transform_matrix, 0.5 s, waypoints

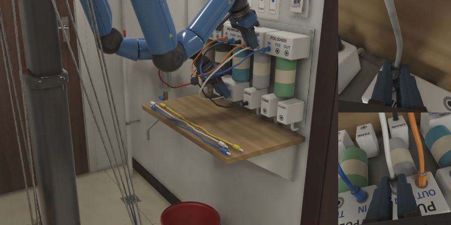R 576 -132 311, 50 7 -86, 1 100 9, 13. L 584 21 85, 49 -30 -82, 2 94 -34, 13. Base. Camera -398 -1253 590, 46 82 -34, 87 -50 -2
right matrix: -0.866 0.014 0.501 0.576 0.056 0.996 0.069 -0.132 -0.498 0.088 -0.863 0.311; gripper: 0.013
left matrix: -0.870 0.021 0.493 0.584 -0.150 0.940 -0.305 0.021 -0.470 -0.339 -0.815 0.085; gripper: 0.013
base: 0.000 0.000 0.000

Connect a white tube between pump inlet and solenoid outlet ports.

right matrix: -0.864 0.013 0.503 0.588 0.095 0.986 0.138 -0.133 -0.494 0.167 -0.853 0.309; gripper: 0.000
left matrix: -0.865 0.015 0.502 0.588 -0.159 0.940 -0.302 0.022 -0.477 -0.341 -0.810 0.083; gripper: 0.000
base: -0.001 0.000 0.000
